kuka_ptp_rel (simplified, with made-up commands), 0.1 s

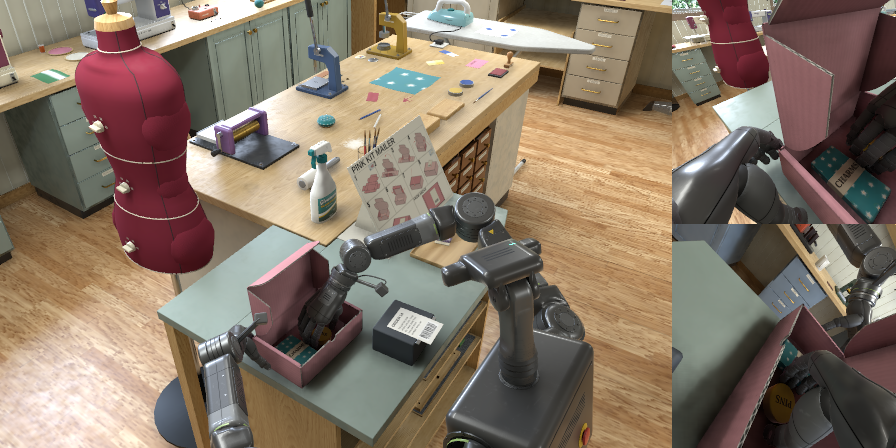R joints 124 32 -116 91 130 -42 -51, 566 -57 859, 19 1 -98, 4 100 1, 57, tips 15 10 125, 21 82 126, 3 83 125, -12 79 122, -27 81 109. L joints 109 40 -97 79 114 -46 18, 636 100 886, -20 -46 -86, -92 40 0, 74, tips 15 -2 124, 21 -91 125, 4 -91 125, -13 -91 122, -28 -93 108. Torso joints 153. Base. Camera -92 731 1920, 50 -65 -58, -80 -60 -2

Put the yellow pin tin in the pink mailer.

R: GRIP(63.5)
R: SET_index({index_x -0.1, index_y 1.0, index_z 0.0})
L: GRIP(73.2)
